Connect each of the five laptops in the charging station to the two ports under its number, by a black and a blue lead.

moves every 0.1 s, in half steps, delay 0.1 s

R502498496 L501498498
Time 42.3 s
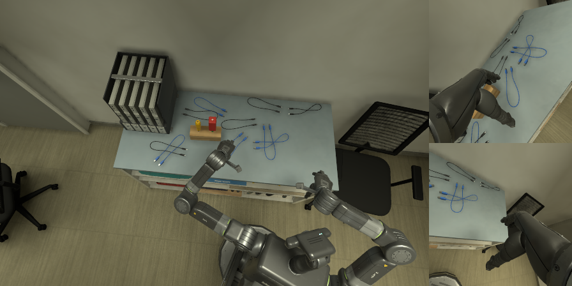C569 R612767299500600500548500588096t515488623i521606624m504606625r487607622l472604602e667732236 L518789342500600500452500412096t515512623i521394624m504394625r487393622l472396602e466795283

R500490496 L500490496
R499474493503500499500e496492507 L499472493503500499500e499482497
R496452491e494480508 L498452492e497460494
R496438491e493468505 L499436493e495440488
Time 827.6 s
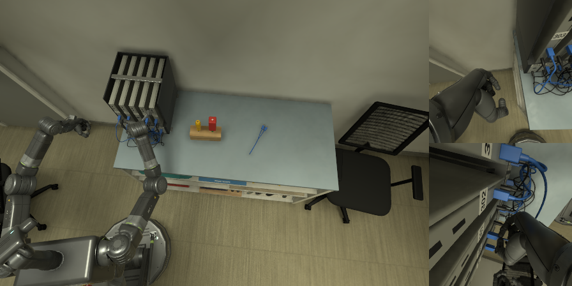C569 R378792391419524554524597493000t517537606i520552608m507545562r490543556l478542551e424799303 L330793375540589477520467408012t517472606i517434608m507456574r490460566l479461559e277767298

hold
Ri502488491
hold
R500496496t502510494i502490493m500500501r500499501 L489492492504502502500
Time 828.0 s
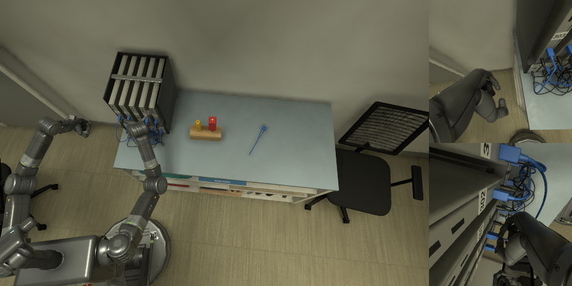C569 R378792391419524554524597493000t517537606i519552608m507545562r490543556l478542551e424799303 L330793375540589477520467408012t517472606i517434608m507456574r490460566l479461559e277768298

Rt501503497i500499497m500499505r500498503l501498502 L472484480510506503500
Rt501495500i499510499m500499509r500499505l501499505 L445472466520514504500
Rt500492502i498514500m500499507r500498506l501498505 L419462452529522504500e386518464
Rt500491503i498513501r500499504l500499504 L400452442536528505500
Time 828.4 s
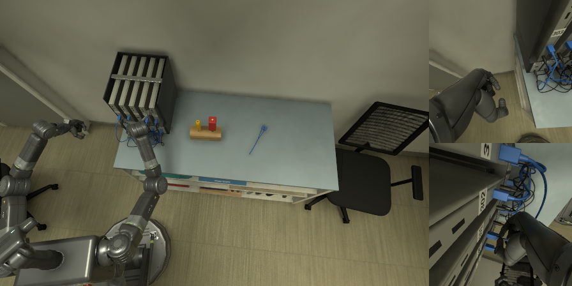C569 R378792391419524554524597493007t517531607i518562608m507544570r490541561l479540555e425799303 L318787369535593486511482402012t517472606i517434608m507456574r490460566l479461559e264770294

Rt500495500i499507500m500500502r500500502 L392448435538530505500
Ri500501500m500500504r500500502l500500502 L390446434540532506500
Rr500500502 L392448435540530506500
Rr500500502l500500502 L393450436539530507500
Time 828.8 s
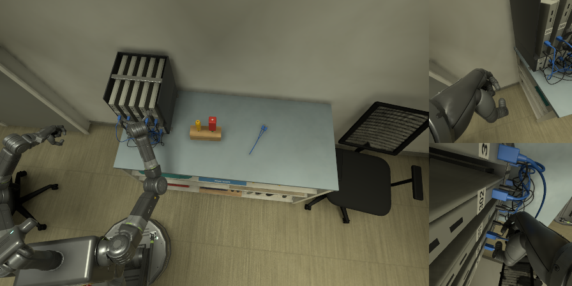C569 R378792391419524554524597493012t517528606i518566608m507543574r490541564l478540558e425799303 L297778358530595505492508401012t517472606i517434608m507456574r490460566l479461559e240774280

Rr500500502 L395452437537530506500e410512409
L408456447533526506500e427506416
Rr500499501l501500501 L431466459525518504500
Rr500499501 L459478476516512504500
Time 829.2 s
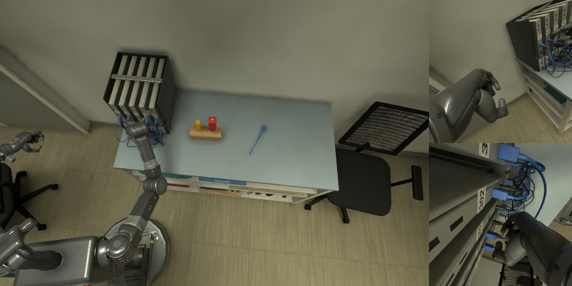C569 R377792390419524554525597493012t517528606i518565608m507543574r490541565l478540559e424799303 L282771350529594519477526406012t517472606i517434608m507456574r490460566l479461559e225776264

L482488488
hold
R503498499
hold
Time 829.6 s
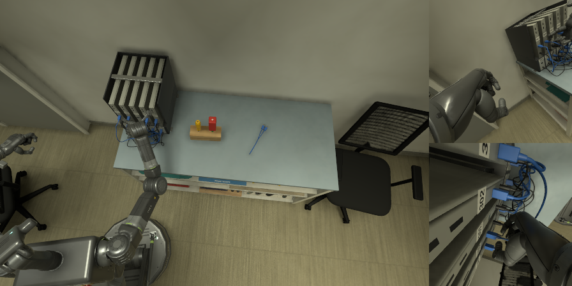C569 R378792391419524554525597493012t517528606i518565608m507543574r490540566l479540559e424799303 L279770349528593521474529408012t517472606i517434608m507456574r490460566l479461559e223776262

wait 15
R503498499
hold
hold
R501496498
hold
hold
R505498496
R511494492
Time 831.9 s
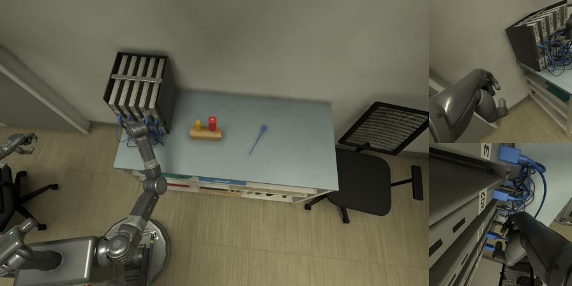C569 R378792391419524554525597493012t517528606i518565608m507543574r490540566l479540559e425799303 L279770349528594521474529408012t517472606i517434608m507456574r490460566l479461559e223776262

R525490479
R539486464503498499500
R541486440508490493500e551520473
R529488416518478483500
